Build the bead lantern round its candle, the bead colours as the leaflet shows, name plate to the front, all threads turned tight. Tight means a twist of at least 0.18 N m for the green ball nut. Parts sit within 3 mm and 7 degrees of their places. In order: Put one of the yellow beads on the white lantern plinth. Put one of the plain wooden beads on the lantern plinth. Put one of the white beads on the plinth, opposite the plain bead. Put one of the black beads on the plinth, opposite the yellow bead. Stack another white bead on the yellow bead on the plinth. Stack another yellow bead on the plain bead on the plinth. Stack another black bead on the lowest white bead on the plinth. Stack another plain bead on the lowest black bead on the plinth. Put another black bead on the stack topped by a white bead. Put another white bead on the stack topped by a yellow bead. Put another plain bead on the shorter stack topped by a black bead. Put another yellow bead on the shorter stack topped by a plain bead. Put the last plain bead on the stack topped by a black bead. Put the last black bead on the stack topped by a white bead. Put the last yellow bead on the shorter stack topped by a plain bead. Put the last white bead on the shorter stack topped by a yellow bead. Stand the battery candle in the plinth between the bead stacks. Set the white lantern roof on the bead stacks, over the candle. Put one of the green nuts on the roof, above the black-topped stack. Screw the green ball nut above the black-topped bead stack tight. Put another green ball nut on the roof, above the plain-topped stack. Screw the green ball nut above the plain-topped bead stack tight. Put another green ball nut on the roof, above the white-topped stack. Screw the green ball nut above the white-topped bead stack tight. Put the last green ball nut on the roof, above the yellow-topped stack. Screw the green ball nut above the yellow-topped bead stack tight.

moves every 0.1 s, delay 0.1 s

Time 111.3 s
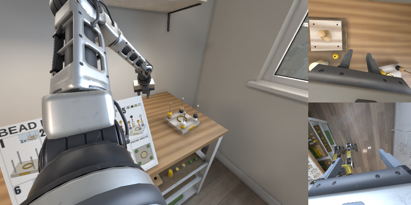C530 R599508181500600500547500412110e549480136 L477580401486591538594500534042e456486329 E562530

L446506493500477500500
L445506493500477500500
L445507493500477501500
L446508493500476501500
L447508493499476500500
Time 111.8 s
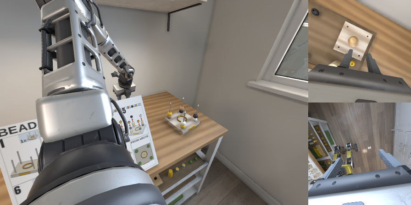C530 R599508181500600500547500412110e549480136 L449583398472591530573499568042e453486327 E562530

L447509492499476500500
L446510492500475501500
L446510491500475501500
L447510491500474500500
L447510491500474500500
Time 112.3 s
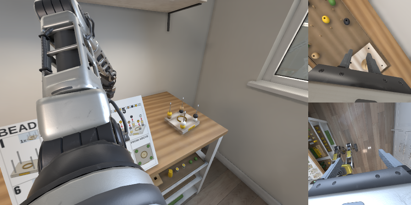C530 R599508181500600500547500412110e549480136 L419588393462591513533500594042e447492330 E562530

L447511491500474501500
L451511491500475501500
L455511492500477500500
L465515494500482500500
L479521496500489501500
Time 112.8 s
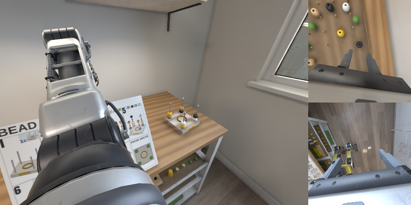C530 R599508181500600500547500412110e549480136 L391594388460592494485500599042e439507335 E562530

L489521498500494501500
L495516499
L499510500
hold
hold
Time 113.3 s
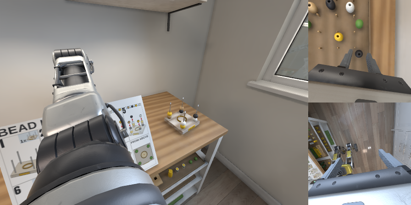C530 R599508181500600500547500412110e549480136 L385603387461591489473500596042e438517339 E562530

hold
hold
hold
L500506500
L500513500
L500518500
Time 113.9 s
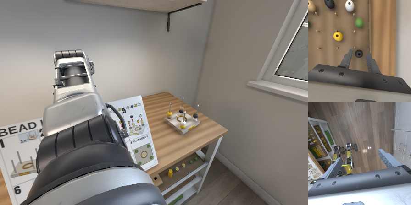C530 R599508181500600500547500412110e549480136 L385605387461591489474500596042e438518339 E562530

L500518500
L500513500
L500507500500500500470
L500503500
hold
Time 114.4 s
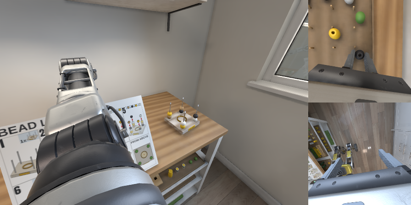C530 R599508181500600500547500412110e549480136 L385612387461591489474500596027e438524340 E562530

hold
L500500500
L500494500
L500486500
L502473501500501500500
L506464501500503500500
L517465503500509500500
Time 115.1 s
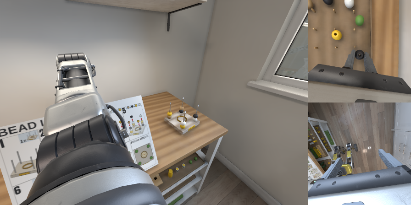C530 R599508181500600500547500412110e549480136 L386606387461591490474500597027e438519339 E562530

L531473506500516500500
L542481510500522500500
L548486512500526500500
L551488511500527500500e512474489
L552488511500527499500
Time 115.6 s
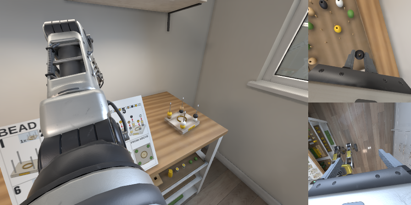C530 R599508181500600499547500412110e549480136 L406591392459591506513500599027e445497333 E562530

L552487512500527499500
L552487511500527500500
L552488509500528500500
L552488507499528499500
L552488505499527499500
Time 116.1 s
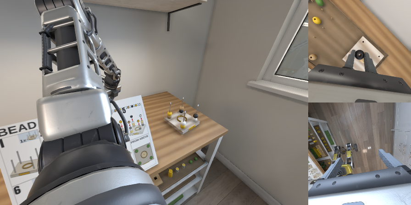C530 R599508181500600499547500412110e549480136 L433585397466591524557500582027e451488328 E562530

L553489503500527500500
L553489500500527500500
L553489498500528499500
L553489496500528499500e489500495
L553490494500527500500e485505498
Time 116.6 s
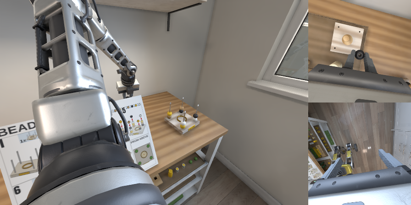C530 R599508181500600499547500412110e549480136 L462578398483591537591500541027e452483324 E562530

L553490491500526500500e484509501
L552490489500526499500e485511503
L551490487500527499500
L551491485500526500500
L551492482500525500500
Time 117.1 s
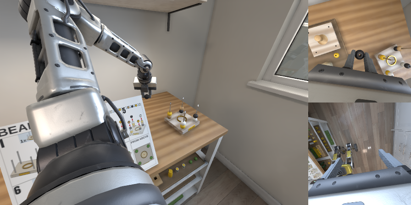C530 R599508181500600500547500412110e549480136 L492572393504591541600500491027e446487325 E562530

L550492480499525499500
L549492478499525499500
L548493476500525500500
L548493475500524500500
L545494475500522499500
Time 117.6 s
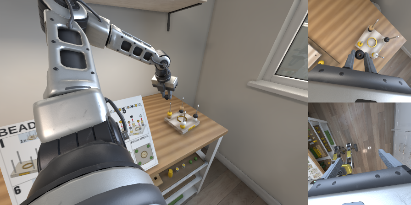C530 R599508181500600500547500412110e549480136 L522567380523591533581501441027e450492331 E562530

L539499477499520499500
L532507481499516500500
L521517488500510499500
L511524494500506499500
L504521497
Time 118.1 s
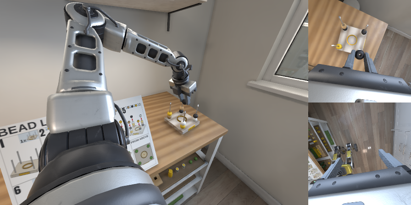C530 R599508181500600500547500412110e549480136 L539570370532591525561501421027e456495336 E562530

L501513499
L500506500
hold
hold
hold
